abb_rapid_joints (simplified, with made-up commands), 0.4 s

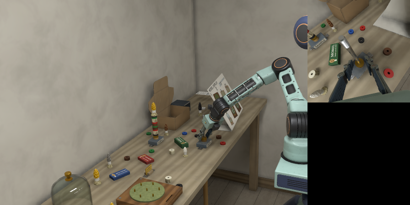R joints 72 60 68 117 -114 53 -86, 567 -241 59, 49 -34 -81, -57 -82 0, 43. Torso joints 314. Base. Camera -139 1496 891, 48 -82 -31, -87 -49 -7
MoveAbsJ [71.5,59.9,67.7,117.5,-113.7,52.9,-85.9], v10, fine, tool0;
g_MoveTo 43.4;
Set_torso [313.7];
Set_base [0.0,0.0,0.0];

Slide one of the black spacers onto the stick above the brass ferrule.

MoveAbsJ [77.7,53.1,74.7,124.1,-107.2,53.2,-86.7], v150, fine, tool0;
g_MoveTo 46.4;
Set_torso [312.7];
